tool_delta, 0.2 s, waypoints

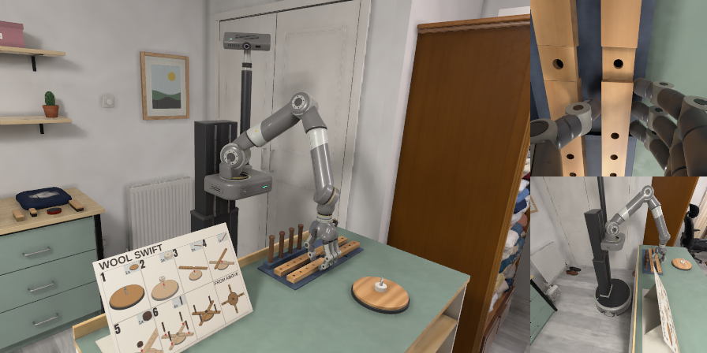R 253 670 1245, 0 100 -1, 70 0 -71, 35, tips 0 -33 176, 30 25 178, 0 25 178, -30 26 178. Base. Camera 710, 1 25 97, 100 -4 0

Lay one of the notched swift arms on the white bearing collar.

R500500500500500500502t500499500i500501500m500502499r500498500
